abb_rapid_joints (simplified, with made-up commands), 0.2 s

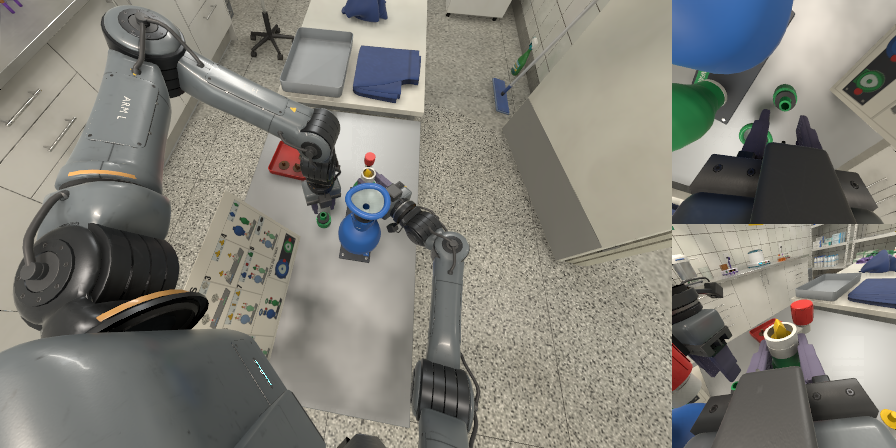R joints 38 -11 -36 53 -52 3 9, 516 273 923, 6 99 -14, 100 -6 0, 38. L joints 102 60 -124 119 -66 -6 33, 383 318 858, -1 0 -100, -92 40 1, 40. Torso joints 398. Base. Head 49 67. Camera 198 44 1507, 25 29 -92, 76 -65 0
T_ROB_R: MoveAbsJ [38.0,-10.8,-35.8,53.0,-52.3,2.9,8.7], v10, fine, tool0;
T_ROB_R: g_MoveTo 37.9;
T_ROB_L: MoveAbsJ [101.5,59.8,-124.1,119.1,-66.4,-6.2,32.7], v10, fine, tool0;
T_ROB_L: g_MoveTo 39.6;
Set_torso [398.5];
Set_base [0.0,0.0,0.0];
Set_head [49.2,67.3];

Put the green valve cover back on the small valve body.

T_ROB_R: MoveAbsJ [38.1,-10.9,-35.9,52.4,-52.1,3.3,8.3], v20, fine, tool0;
T_ROB_R: g_MoveTo 0.0;
T_ROB_L: MoveAbsJ [96.1,59.7,-123.3,116.7,-63.2,-9.4,33.8], v150, fine, tool0;
Set_torso [400.9];
Set_head [49.1,67.3];
